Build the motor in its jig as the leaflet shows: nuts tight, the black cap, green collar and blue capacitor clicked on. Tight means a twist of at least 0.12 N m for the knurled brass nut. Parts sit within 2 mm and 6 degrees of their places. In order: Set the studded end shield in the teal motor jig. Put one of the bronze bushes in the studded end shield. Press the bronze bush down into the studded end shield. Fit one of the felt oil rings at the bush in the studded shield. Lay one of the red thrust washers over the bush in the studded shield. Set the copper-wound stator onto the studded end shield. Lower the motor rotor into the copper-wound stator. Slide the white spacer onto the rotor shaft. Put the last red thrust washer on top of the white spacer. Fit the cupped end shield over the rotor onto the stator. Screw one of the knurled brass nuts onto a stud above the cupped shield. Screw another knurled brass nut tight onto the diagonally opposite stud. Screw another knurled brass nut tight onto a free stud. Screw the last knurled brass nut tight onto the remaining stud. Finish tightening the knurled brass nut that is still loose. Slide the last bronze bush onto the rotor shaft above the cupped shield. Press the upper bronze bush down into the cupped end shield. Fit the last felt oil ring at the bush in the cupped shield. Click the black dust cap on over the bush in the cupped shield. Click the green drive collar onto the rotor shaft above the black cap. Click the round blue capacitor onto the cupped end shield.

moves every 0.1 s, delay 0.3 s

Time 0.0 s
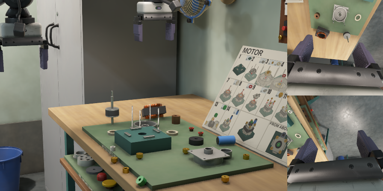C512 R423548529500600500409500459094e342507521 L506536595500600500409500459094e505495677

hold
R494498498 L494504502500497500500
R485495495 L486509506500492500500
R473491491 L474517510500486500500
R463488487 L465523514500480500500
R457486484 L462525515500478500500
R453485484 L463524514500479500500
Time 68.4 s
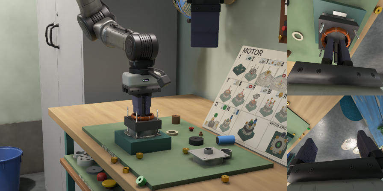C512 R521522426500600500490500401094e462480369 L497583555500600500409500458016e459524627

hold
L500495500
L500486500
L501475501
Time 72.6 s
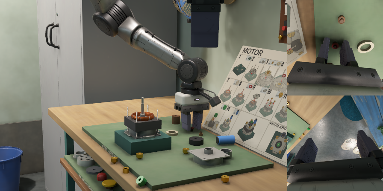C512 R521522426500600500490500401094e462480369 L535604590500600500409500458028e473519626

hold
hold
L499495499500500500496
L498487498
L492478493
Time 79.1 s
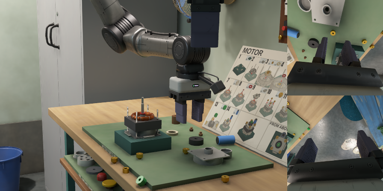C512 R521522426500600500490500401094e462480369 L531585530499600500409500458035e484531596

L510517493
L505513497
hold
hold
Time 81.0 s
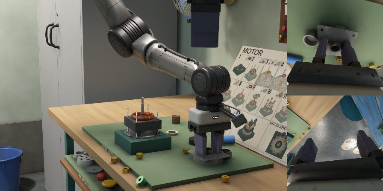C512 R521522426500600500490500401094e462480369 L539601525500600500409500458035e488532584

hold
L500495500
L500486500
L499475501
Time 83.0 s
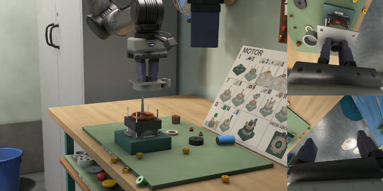C512 R521522426500600500490500401094e462480369 L499560552500600500409500458022e466522627

hold
hold
hold
L500507500
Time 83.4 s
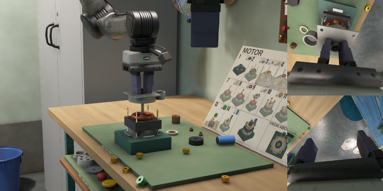C512 R521522426500600500490500401094e462480369 L497568554500600500409500458022e462522627

L500515500
L500519499
L500517500
L500512500
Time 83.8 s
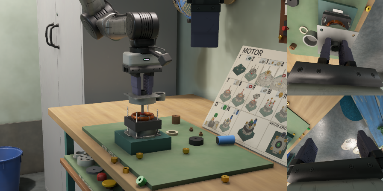C512 R521522426500600500490500401094e462480369 L497570554500600500409500458022e462522627

L500506500
L501503500
L500504500
L500505500
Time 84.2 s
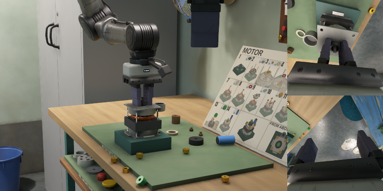C512 R521522426500600500490500401094e462480369 L497577553500600500409500458022e460524626

L500505500
L500504500
L500504500
L500503500
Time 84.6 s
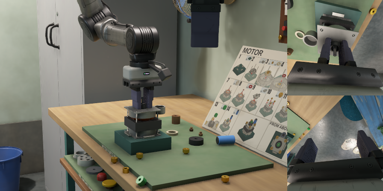C512 R521522426500600500490500401094e462480369 L497579553500600500409500458022e460524626

L500502500
hold
hold
L500501500500500500510
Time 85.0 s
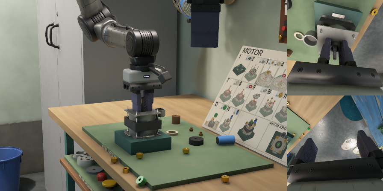C512 R521522426500600500490500401094e462480369 L497580553500600500409500458022e460524625

L500501500500500500507
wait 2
L500495500
L500487500
L502476500500495500500
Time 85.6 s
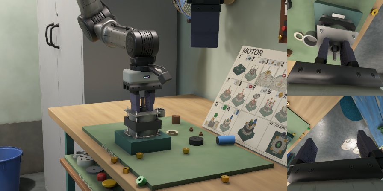C512 R521522426500600500490500401094e462480369 L497581553500600500409500458029e460524625

L504466499500485500500
L513468493500473500500
L525483485500462500500
L535502479500456500500
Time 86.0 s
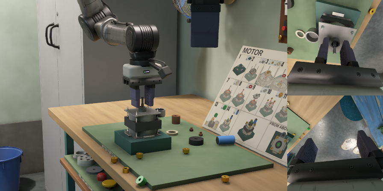C512 R521522426500600500490500401094e462480369 L498573553500600500412500453029e461524626

L536519479500454500500
L535530481500454500500
L533534481500454500500
L530537483500454500500
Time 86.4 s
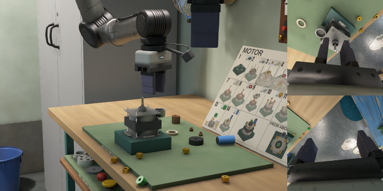C512 R521522426500600500490500401094e462480369 L507568548500600500443500418029e462530616

L525539486500456500500
L517540491500460499500
L510537494501466499500
L505530497501475499500
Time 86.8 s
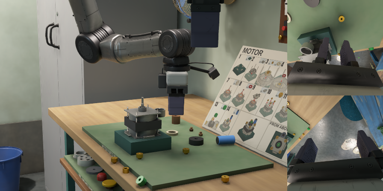C512 R521522426500600500490500401094e462480369 L521581540499600500507500400029e462539596

L503523499500487499500
L501514500
L500507501500499500500
L500502500500500500500
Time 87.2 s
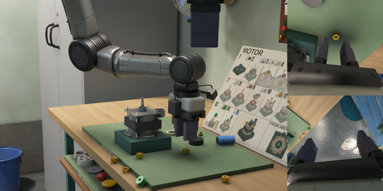C512 R521522426500600500490500401094e462480369 L526596537499600500554500416029e459543583

hold
hold
L500505500
L500511499
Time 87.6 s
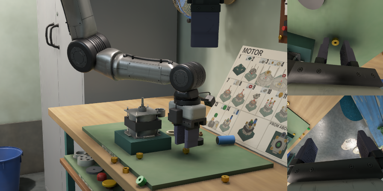C512 R521522426500600500490500401094e462480369 L526600537500600500557500418029e458543581

L500513499
L500510500
L500506501
hold
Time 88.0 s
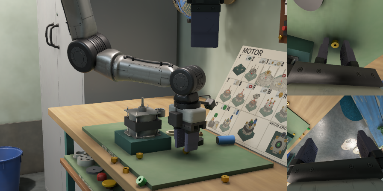C512 R521522426500600500490500401094e462480369 L526603537500600500557500418029e459543581

hold
hold
L500500500500500500480
hold
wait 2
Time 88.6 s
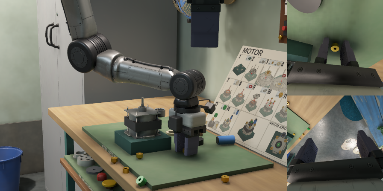C512 R521522426500600500490500401094e462480369 L526605537500600500557500418029e459543580

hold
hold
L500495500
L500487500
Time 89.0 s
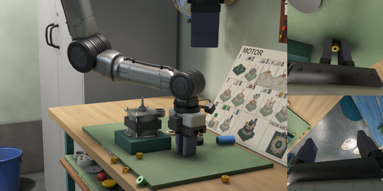C512 R521522426500600500490500401094e462480369 L526605537500600500557500418017e459543580

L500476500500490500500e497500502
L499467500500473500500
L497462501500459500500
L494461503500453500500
